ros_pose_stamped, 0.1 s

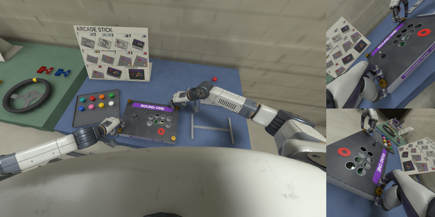R 467 -111 78, 0 0 -100, 32 95 0, 25, tips 15 27 124, 23 67 125, 6 68 126, -10 40 64, -22 39 58. L 335 235 78, 0 0 -100, -92 39 0, 26, tips 15 -26 124, 24 -68 125, 6 -67 125, -10 -40 65, -21 -39 59. Base. Head -3 62. Camera 115 -3 728, 47 -2 -88, -5 -100 0
right_pose: {position: {x: 0.4668, y: -0.1106, z: 0.0777}, orientation: {x: 0.162, y: 0.987, z: -0.002, w: 0.003}}
right_gripper: {position: 0.0253}
right_thumb: {thumb_x: 0.0150, thumb_y: 0.0269, thumb_z: 0.1242}
right_index: {index_x: 0.0234, index_y: 0.0668, index_z: 0.1255}
right_middle: {middle_x: 0.0064, middle_y: 0.0676, middle_z: 0.1256}
right_ring: {ring_x: -0.0099, ring_y: 0.0403, ring_z: 0.0643}
right_little: {little_x: -0.0216, little_y: 0.0389, little_z: 0.0577}
left_pose: {position: {x: 0.3354, y: 0.2346, z: 0.0780}, orientation: {x: 0.552, y: -0.834, z: -0.001, w: 0.002}}
left_gripper: {position: 0.0262}
left_thumb: {thumb_x: 0.0147, thumb_y: -0.0262, thumb_z: 0.1244}
left_index: {index_x: 0.0237, index_y: -0.0678, index_z: 0.1252}
left_middle: {middle_x: 0.0063, middle_y: -0.0672, middle_z: 0.1254}
left_ring: {ring_x: -0.0096, ring_y: -0.0399, ring_z: 0.0654}
left_little: {little_x: -0.0211, little_y: -0.0391, little_z: 0.0589}
base: {forward: 0.0000, left: 0.0000, turn_left: 0.000}
head: {pan: -0.050, tilt: 1.080}

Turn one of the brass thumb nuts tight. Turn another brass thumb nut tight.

right_pose: {position: {x: 0.4677, y: -0.1098, z: 0.0779}, orientation: {x: -0.045, y: 0.999, z: -0.002, w: 0.001}}
right_gripper: {position: 0.0258}
right_thumb: {thumb_x: 0.0152, thumb_y: 0.0275, thumb_z: 0.1242}
right_index: {index_x: 0.0233, index_y: 0.0670, index_z: 0.1254}
right_middle: {middle_x: 0.0065, middle_y: 0.0670, middle_z: 0.1254}
right_ring: {ring_x: -0.0099, ring_y: 0.0403, ring_z: 0.0648}
right_little: {little_x: -0.0210, little_y: 0.0390, little_z: 0.0582}
left_pose: {position: {x: 0.3362, y: 0.2333, z: 0.0781}, orientation: {x: 0.714, y: -0.701, z: 0.001, w: 0.001}}
left_gripper: {position: 0.0261}
left_thumb: {thumb_x: 0.0151, thumb_y: -0.0264, thumb_z: 0.1244}
left_index: {index_x: 0.0237, index_y: -0.0683, index_z: 0.1257}
left_middle: {middle_x: 0.0063, middle_y: -0.0671, middle_z: 0.1254}
left_ring: {ring_x: -0.0097, ring_y: -0.0398, ring_z: 0.0655}
left_little: {little_x: -0.0210, little_y: -0.0391, little_z: 0.0594}
base: {forward: 0.0000, left: -0.0001, turn_left: 0.000}
